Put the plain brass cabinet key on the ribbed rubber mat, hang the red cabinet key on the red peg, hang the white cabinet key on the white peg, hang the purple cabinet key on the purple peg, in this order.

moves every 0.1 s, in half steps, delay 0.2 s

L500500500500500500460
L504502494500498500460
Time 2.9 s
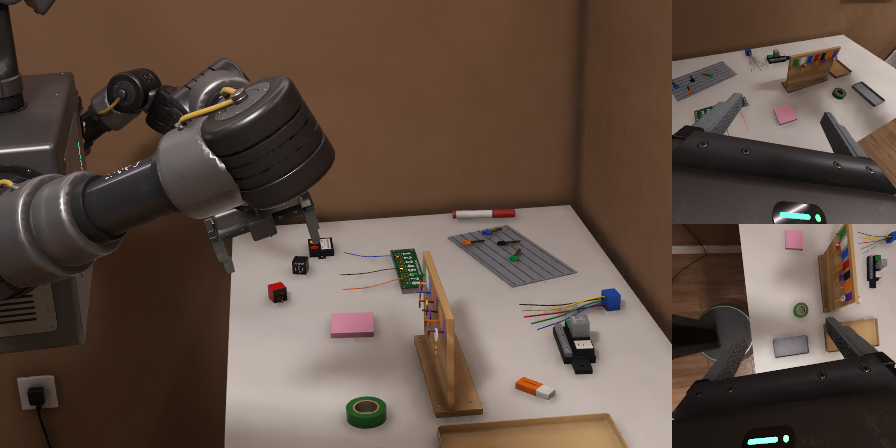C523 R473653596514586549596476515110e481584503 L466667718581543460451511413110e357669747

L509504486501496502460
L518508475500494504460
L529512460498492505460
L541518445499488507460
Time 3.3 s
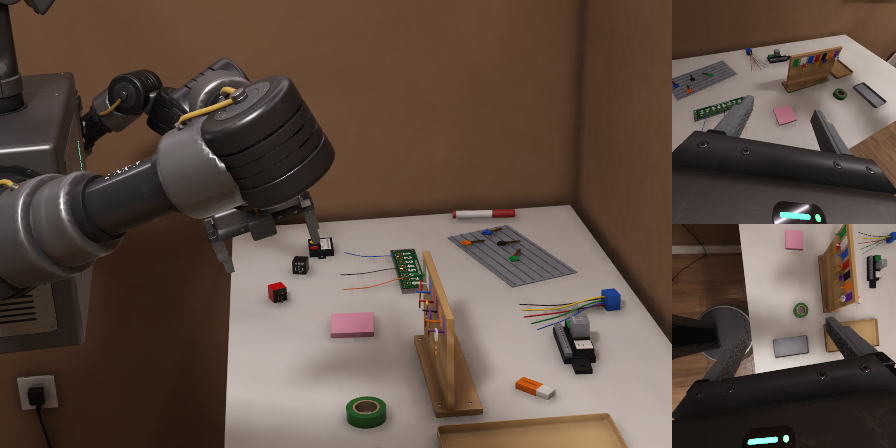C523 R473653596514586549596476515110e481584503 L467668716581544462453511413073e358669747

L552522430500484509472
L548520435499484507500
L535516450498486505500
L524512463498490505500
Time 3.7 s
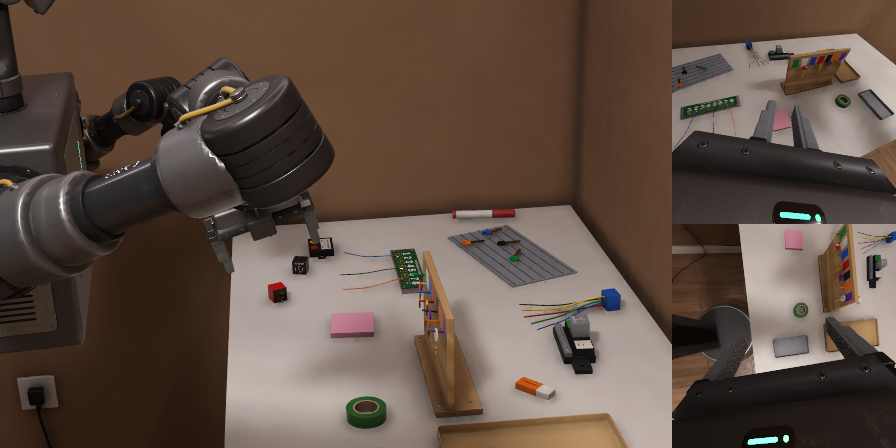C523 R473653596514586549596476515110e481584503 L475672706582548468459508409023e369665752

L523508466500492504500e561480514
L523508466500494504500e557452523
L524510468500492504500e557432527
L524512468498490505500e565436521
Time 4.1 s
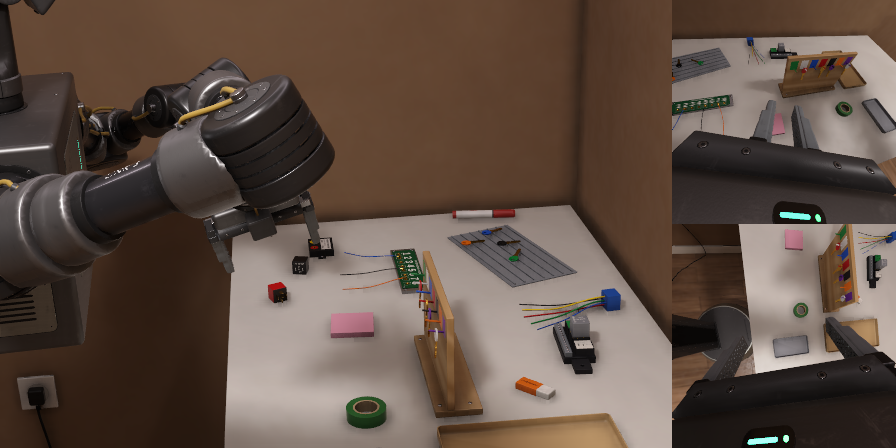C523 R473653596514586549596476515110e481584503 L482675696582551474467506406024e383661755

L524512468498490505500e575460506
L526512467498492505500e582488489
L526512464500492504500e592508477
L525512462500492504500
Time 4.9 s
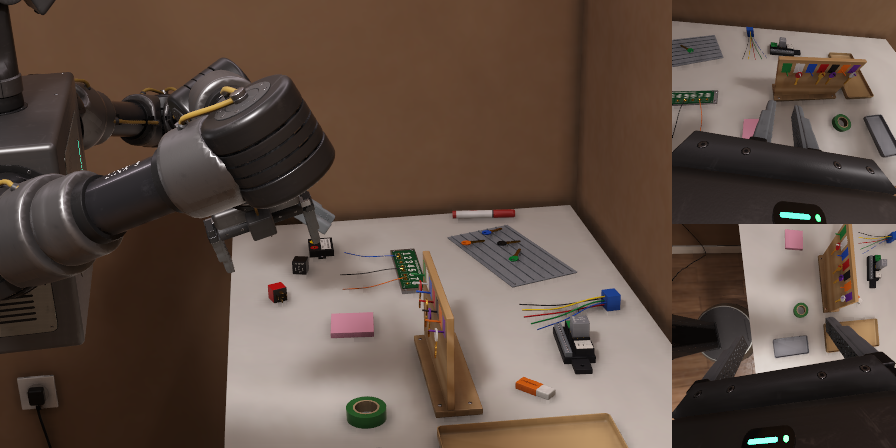C523 R473653596514586549596476515110e481584503 L493680681581557484480502402024e417652752

L540518446500488509500e631400430
L541518448500486509500e625382420
L541518448500486509500e610392403
L546522440500484509500e602408384
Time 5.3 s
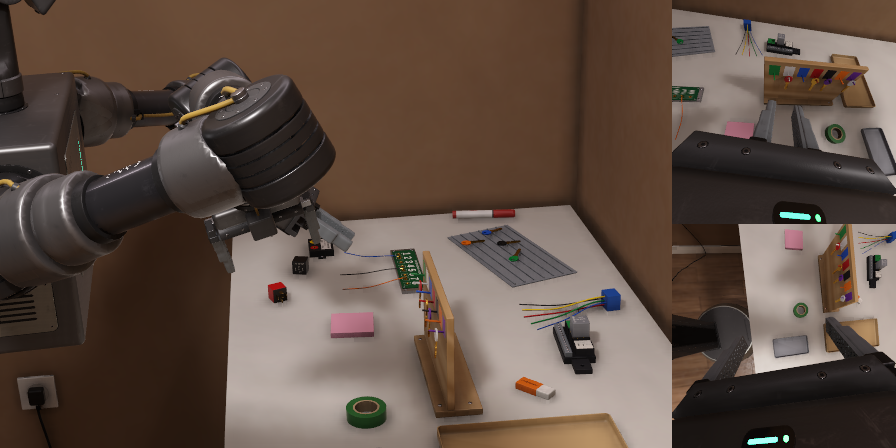C523 R473653596514586549596476515110e481584503 L500683671580560490486501401024e444641739

L555526427499480512500e595418361
L559530427499480512500e575434367
L556536438500484509500e551458390
L545542461499490507500e528480432
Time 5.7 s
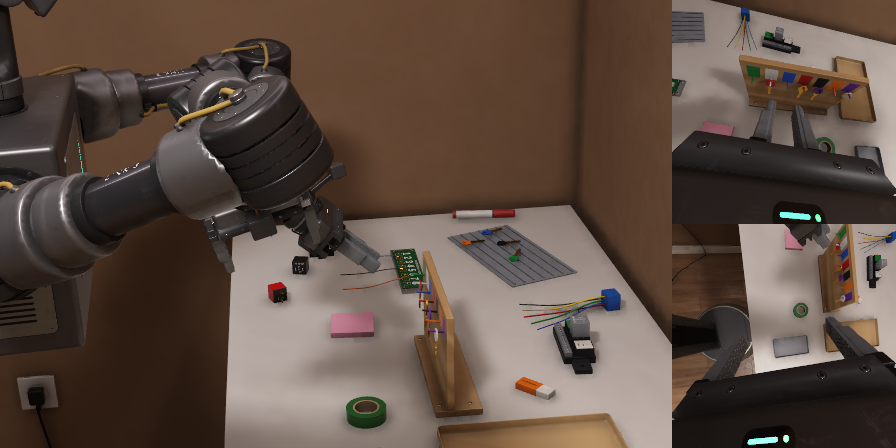C523 R473653596514586549596476515110e481584503 L512688656576565500500500400024e466622716

L537542481e513502469
L529536492e505518493
L519528497e500524504
Re503496501 L508516498500500500500e498518505
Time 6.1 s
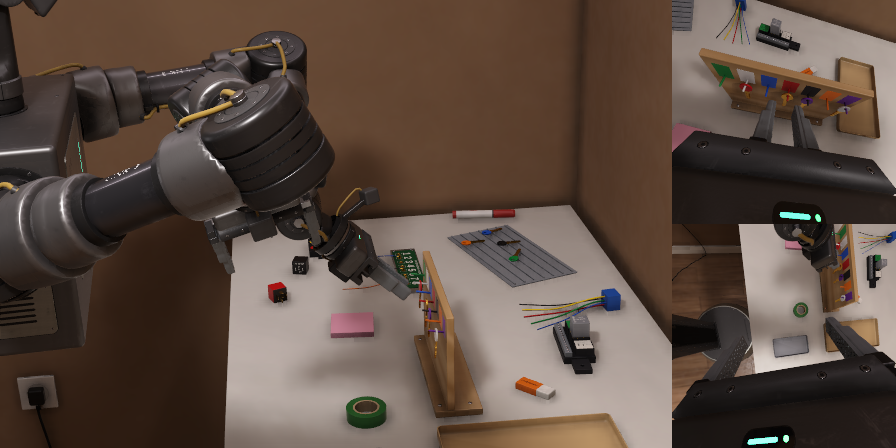C523 R473653595514586549596476515110e481584503 L522696648573568505507500400024e473617699

L502508499e499510503
hold
hold
hold
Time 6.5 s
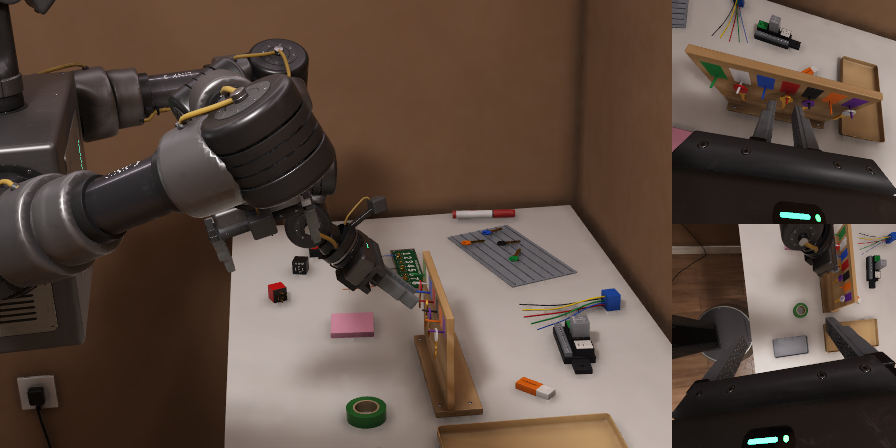C523 R473653595514586549596476515110e481584503 L524699648573568505507500400024e473620699

L507502501
L513504500
L520508499
L524510499498502501500
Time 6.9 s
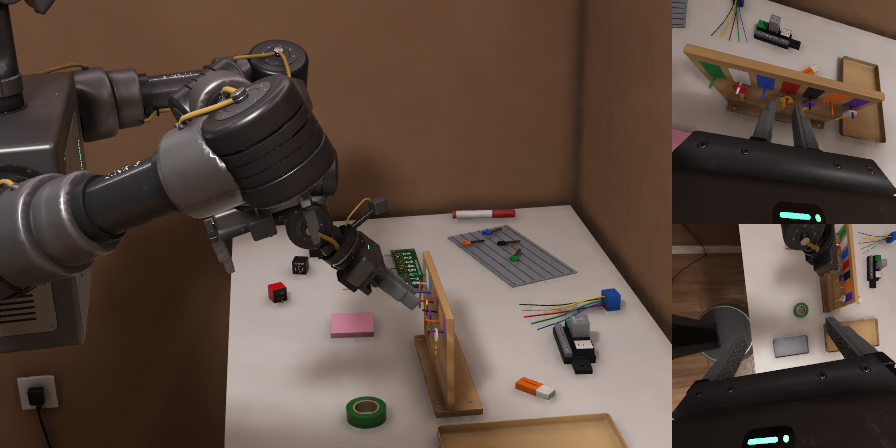C523 R473653596514586549596476515110e481584503 L525700648573568505507500400024e473620699

L522508500
L514504502
L507502501499500498500
hold
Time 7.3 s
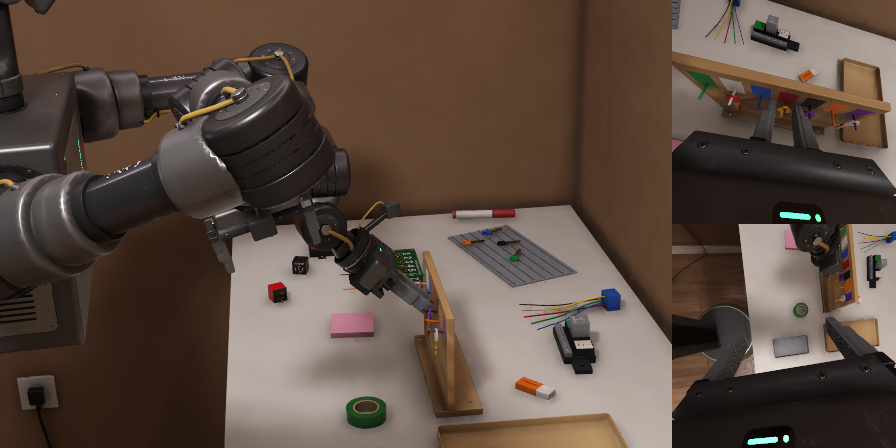C523 R473653595514586549596476515110e481584503 L529701648573568504506500400024e473622700

hold
L500498500500500500492
hold
hold
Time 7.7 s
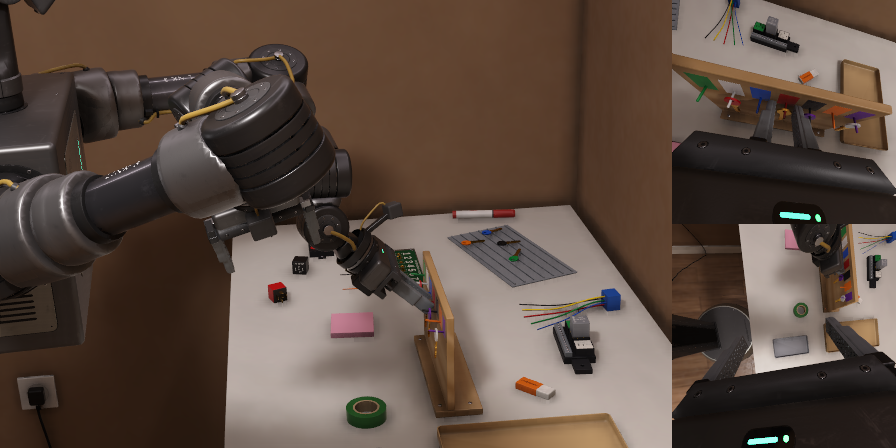C523 R473653595514586549596476515110e481584503 L530701648573568504506499400024e473622701

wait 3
L497498499
L495496498
L485494497
L472492499
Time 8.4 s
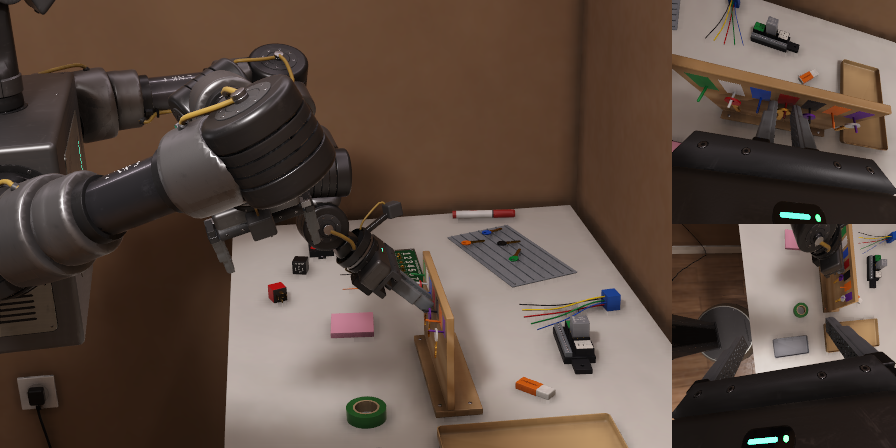C523 R473653596513586549596476515110e481584503 L530701648573568504506499400019e473622701

L460488505
L454486515
L457490543499496503500
L467494571501492506500
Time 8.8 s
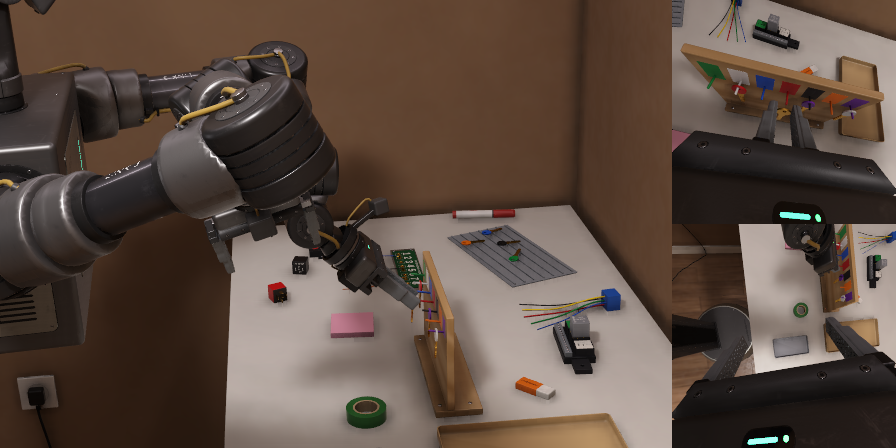C523 R473653595513586549596476515110e481584503 L523699648574568504506499400019e472621701

L473494597500488509500e466482574
L475494609498488510500e450478591
L482496617497488508500
L492500619497488508500
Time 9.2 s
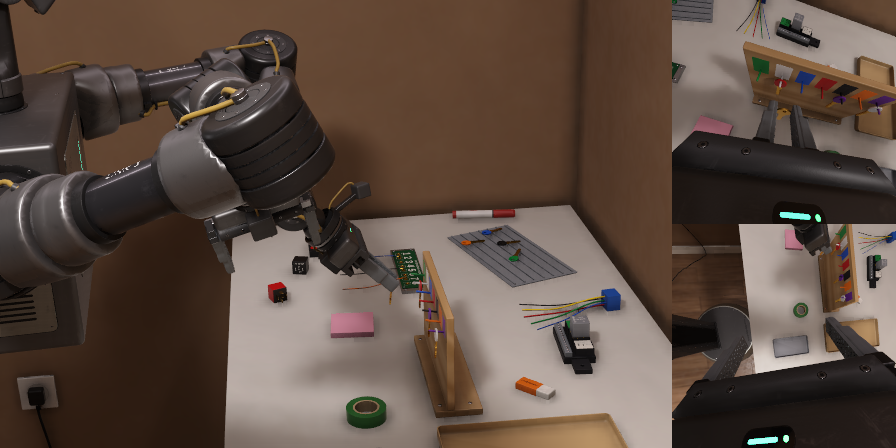C523 R473653595513586549596476515110e481584503 L517698661571570507511499401019e468618711

L508504620498488510500
L524508616498488510500
L542512611497488508500e451504554
L554516605497488508500
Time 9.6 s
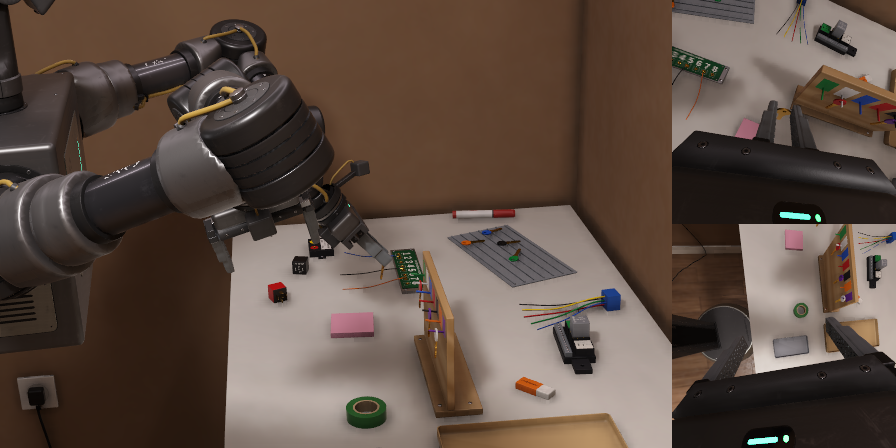C523 R473653596514586549596476515110e481584503 L516698688564575513520499402019e454617731

L563516600499488507500
L566518597499488507500
L564516589499488507500
L557516576499490507500
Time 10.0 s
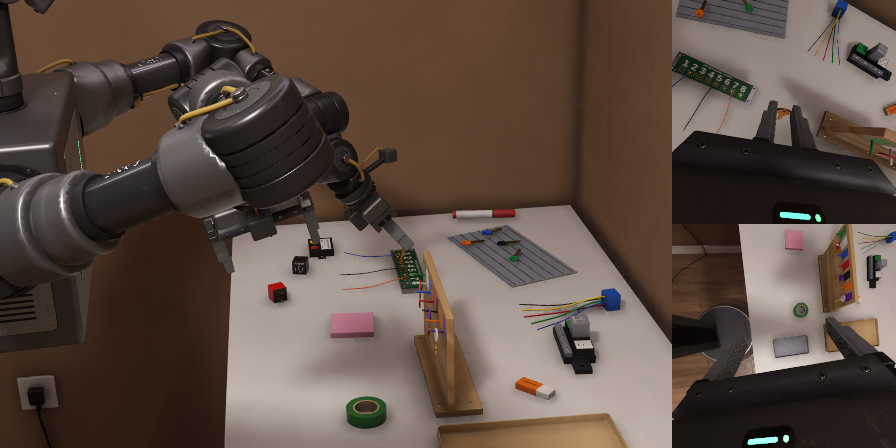C523 R473653596514586549596476515110e481584503 L527701710558580517529499404019e447619739

L546512559500492504500
L535508547499494503500
L525506532499496503500
L516504519
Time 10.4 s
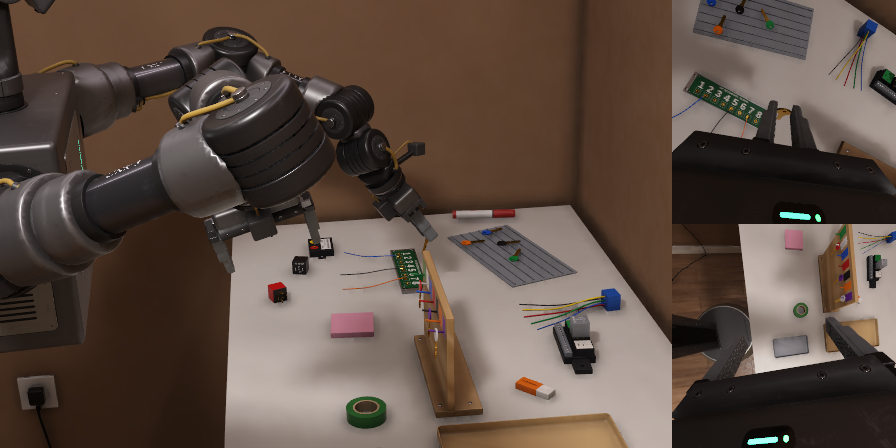C523 R473653596514586549596476515110e481584503 L538704726553582520535500406019e449622737

L508502507
hold
hold
L498498501
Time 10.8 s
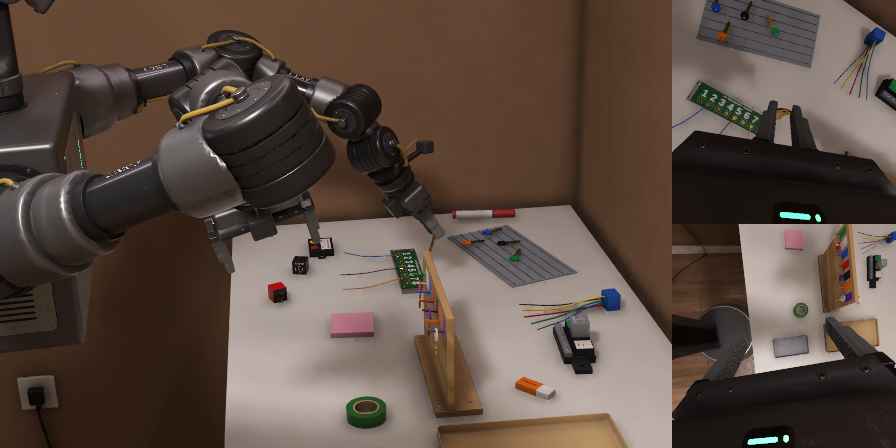C523 R473653596514586549596476515110e481584503 L541705729552583520536500407019e451623735

hold
B504500500
B515500500
B531500501
B544500501
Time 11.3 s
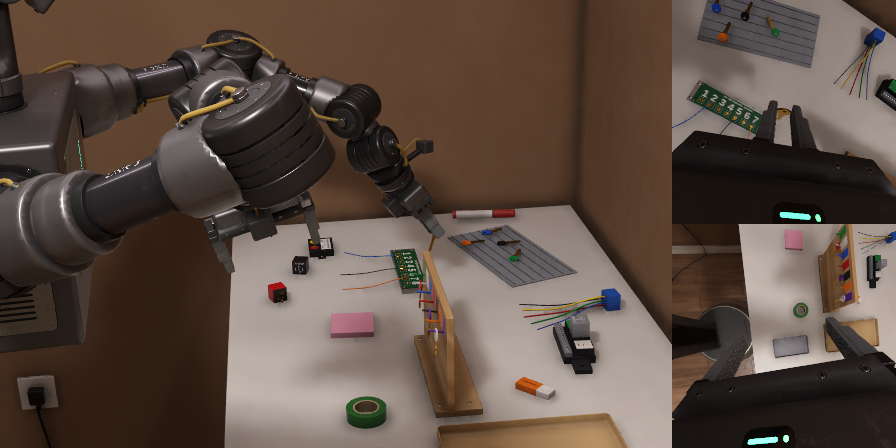C523 R474653596514586549596476515110e482584503 L541705730552583520536500407019e451623735

B552500501
B554500501
B551500501
B541500501
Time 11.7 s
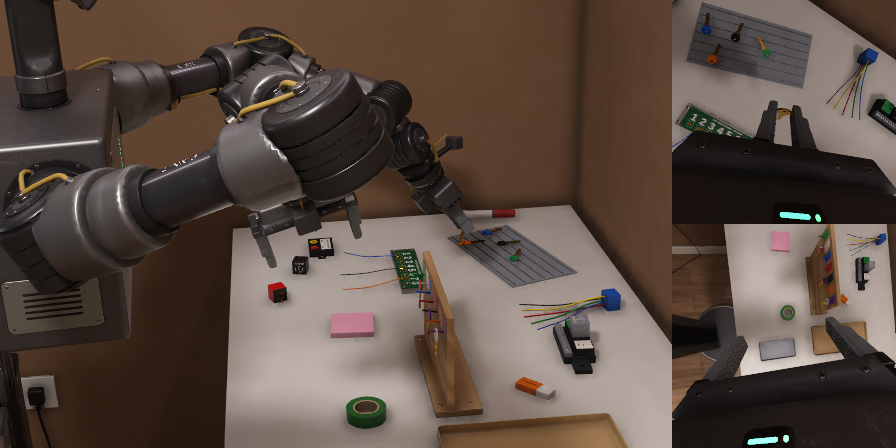C523 R491653598513586549596476515110e499584506 L558705732552583520536500407019e468623738

B528500500
B512500500
hold
hold
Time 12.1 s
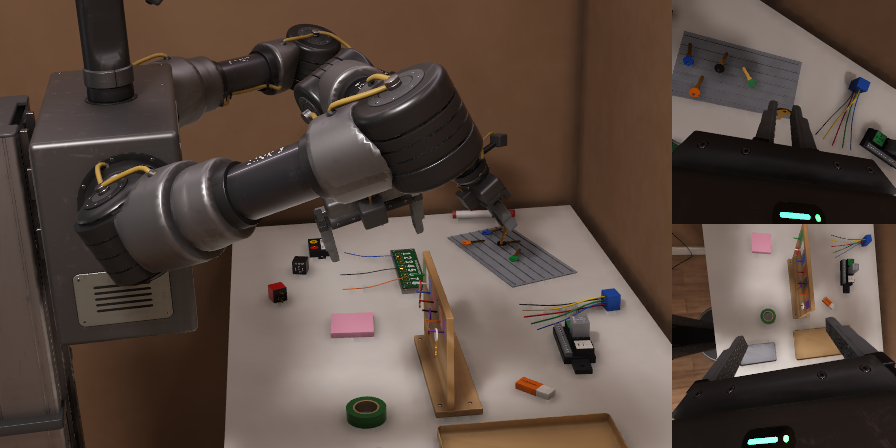C523 R510654601513586549596477516110e517584509 L576706736552583520537500407019e486623740

hold
hold
L504504500
hold
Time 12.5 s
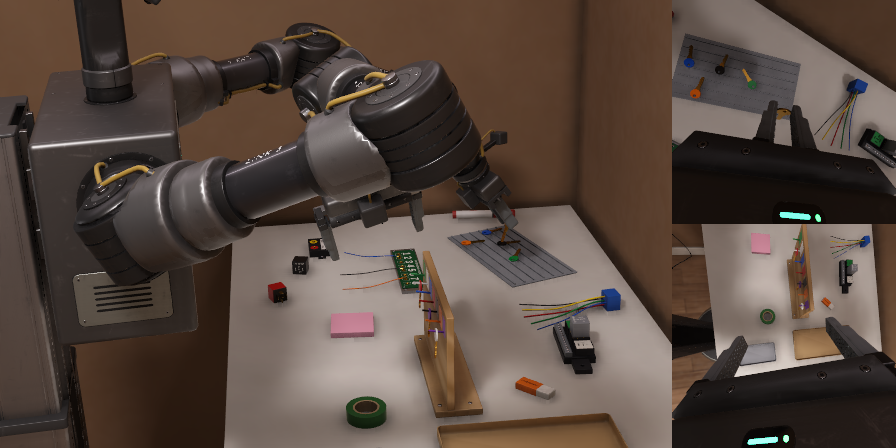C523 R508653601513586549596476516110e517584509 L575705735552583520537500407019e486623741

hold
hold
hold
hold
